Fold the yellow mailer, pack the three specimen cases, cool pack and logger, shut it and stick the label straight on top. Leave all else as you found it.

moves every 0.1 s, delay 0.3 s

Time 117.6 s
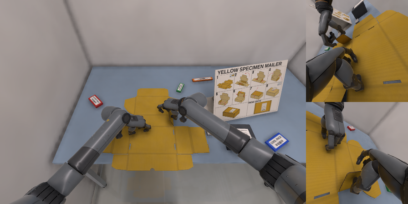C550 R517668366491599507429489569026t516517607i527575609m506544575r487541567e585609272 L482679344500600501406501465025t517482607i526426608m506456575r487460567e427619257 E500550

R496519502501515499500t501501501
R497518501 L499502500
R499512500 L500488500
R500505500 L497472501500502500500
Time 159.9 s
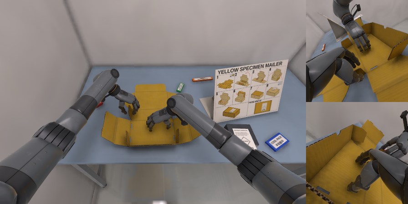C550 R507674348499600500400499495076t517500623i528593625m506593624r483594621e575609278 L468663366501598482400500495032t517478624i526429625m506429625r485428621e431597292 E500550

Ri500501499
Ri500502499m500503501
L500500501
Ri500501500 L500500502t500496500i500504500m500505500r500505500
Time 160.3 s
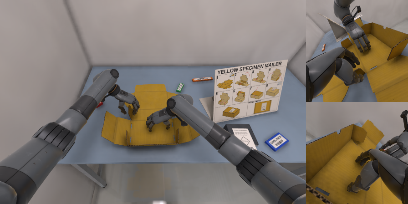C550 R507674349499600501400499495077t517499623i528593625m506592624r483594621e575610278 L467663366501598483400500495033t516478623i526429625m506429625r485428621e431597292 E500550

Rt500500501i500500501m500504502 L500501505t500495500i500505500
Rm500505502 L500501506m500505500r500505500
Lt500496500i500505500m500505500r500505500
Ri500499500m500506502 Lt500497500i500505500m500505500r500505500
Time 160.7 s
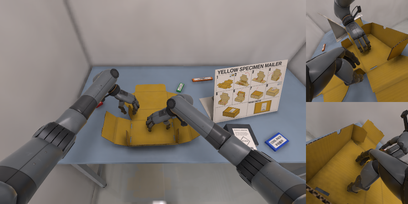C550 R507674349499600501400499495078t517499624i528595625m506592624r483594621e575610278 L467663367501598482400500495025t517474623i525432625m506433625r486433621e432596293 E500550

Rm500503501 Lt500497500i500505500m500505500r500506500
Rt500504500i500498500m500501500 Lt500496500i500505500m500505500r501506500
Rt500507500i500497500m500499500 Lt500496500i500505500m500505500r501506500
Rt500506500 Lt500496500i500505500m500505500r501506500
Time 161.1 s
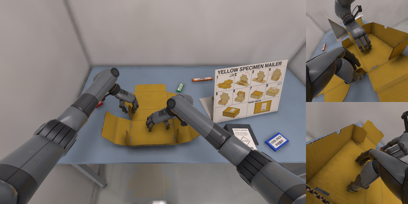C550 R507674349499600501400499495077t517500624i528594625m506592624r483594621e575610278 L467663367501598483400500495016t517471623i525438625m506439625r486439621e432596294 E500550

Rt500505501m500500501 Lt500496500i500505500m500505500r501506500
Rt500504500 Lt500496500i499505500m500506500
Rt500503500i500499500m500501501 Lt500496500i499505500
Rt500502500 Lt500498499i500502499m500501499r500502499
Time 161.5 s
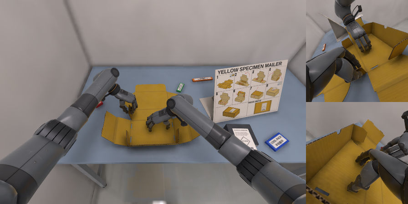C550 R507674349499600501400499495076t517500624i528592625m506592624r483594621e575610278 L467663367501598483400500495005t517466623i524444625m506445625r487446621e432596294 E500550

L501503501t502488496i500506497m500503498r500503499
Rt500501500i500501500m500502501 L502504499503500500500t503478491i499511494m500506496r500504498
L501502495509500501500t503473489i499513494m500508496r500505498
L500501491513499501500t503475489
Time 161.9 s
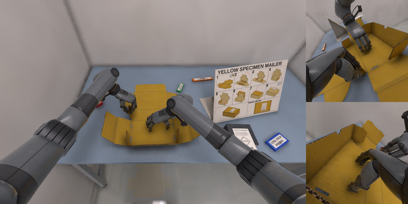C550 R507674349499600501400499495076t517500624i528592625m506592624r483594621e575610278 L467663367501598483400500495000t517464623i524448624m506447624r487448621e432596294 E500550

L500501489512499500500t504475489
L500501490510500500500
L500502492509500500500i499513494
L500502492510500500500
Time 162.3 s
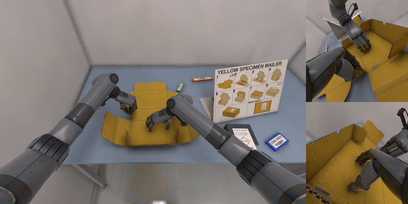C550 R507674349499600501400499495076t517500623i528593625m506592624r483594621e575610278 L468662365500600499400500495000t516462623i524449624m506448624r487448621e425604283 E500550

L500503491510500501500
L500503490510500501500
L501504490510500500500
Rt501500500 L501505489510500500500
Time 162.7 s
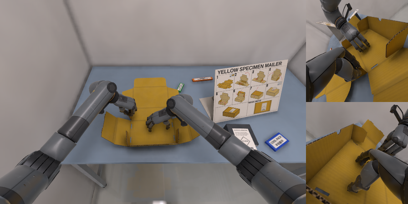C550 R507674349499600501400499494076t516500623i528593625m506592624r483594621e575610278 L468662362499599514400500495000t516462623i524449624m506448624r487448621e420610273 E500550

L500507487508500501500
L500509486504500501500
L500511486500500500500
L500513487
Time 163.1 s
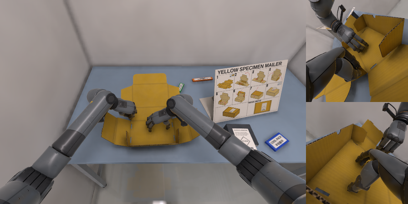C550 R507674349499600501400499494076t516500623i528593625m506592624r483594621e575610278 L468663358499596529400500495000t516462623i524449624m506448624r487448621e417613264 E500550

L500515487496500500500
L500518488495500500500
L499520490495499500500t507475489
L499521491495499500500
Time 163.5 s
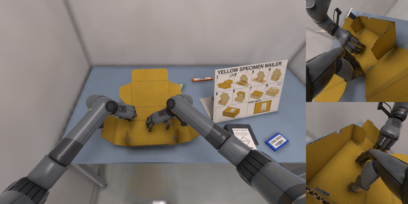C550 R507674349499600501400499494076t516500623i528593625m506592624r483594621e575610278 L469664354499595530400500496000t514462622i524449624m506448624r487448621e416615260 E500550

L499522493
R502508501 L499521496496500500500
hold
hold
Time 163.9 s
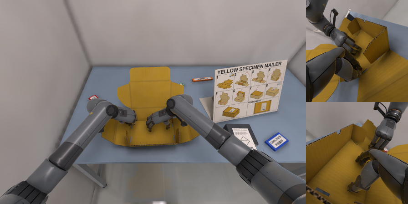C550 R507674349499600501400499495076t516500623i528593625m506592624r483594621e574610279 L469669350499596527400500496000t515462623i524449623m506448624r487447621e416616258 E500550

hold
R502486501 L497509503
R503465500499501499500
R510455499500501503500t500499500
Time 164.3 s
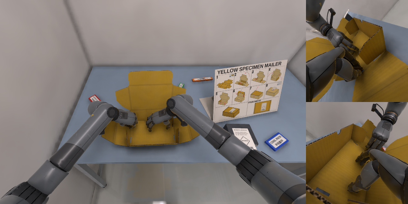C550 R507674349499600501400499495077t516500623i528593625m506593624r483594621e574610279 L469670349499597526400500496000t516462623i524449624m506448624r487448621e416616258 E500550

R519460495499502507500
R525468497499503511500
R526477501499504515500e516503482
R525486505499504519500
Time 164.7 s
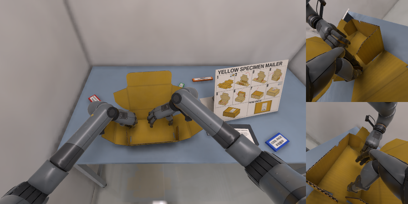C550 R512658347495600501400495496078t517499623i528593625m506594625r483594621e583608275 L469671349499597525400500496000t516462622i524448624m506448624r487449621e417616257 E500550

R522493507500504519500
R514497506500503513500
Lt506476489m500506497r500505498
R500501501
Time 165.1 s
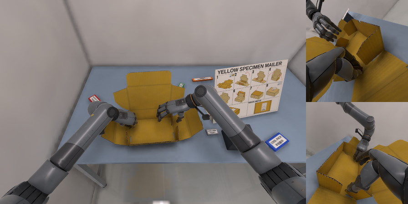C550 R521651349470595501405470502078t517499623i528593625m506594625r483594621e588610268 L469671349499597525400500496000t516462622i524448624m506448624r487449621e416616257 E500550

hold
hold
hold
hold
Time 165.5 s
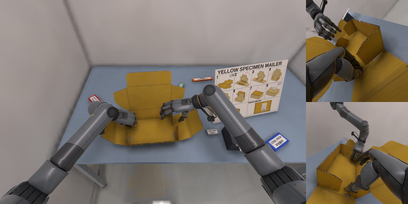C550 R522650349466594501406466503078t517499623i528593625m506594625r483594621e588610267 L469671349499597525400500496000t517462622i524448624m506448624r487449621e416616257 E500550

R500501501
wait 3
Rt505503501i500503499m500501500
Rt532521500i501515496m500510500r500504500
Rt554548487i503527490m500527498r499516498
Rt550570468i504540478m500547485r497535488
Rt515578455i504531479m500541482r496540480
Rt485560463i502520483m500524485r497525485
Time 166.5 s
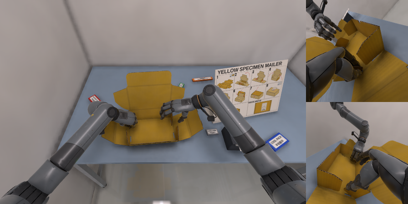C550 R522650349466594501406466503075t538510625i529603622m506601625r483597621e588610267 L469671349499597525400500496000t517462622i524448624m506448624r487449621e416616257 E500550

Rt479533480m500510491r499511491
Ri500503496m500507493r499507493
Rt494504498
R505508495500498501500t499501500m500503497 L498506499499499500500
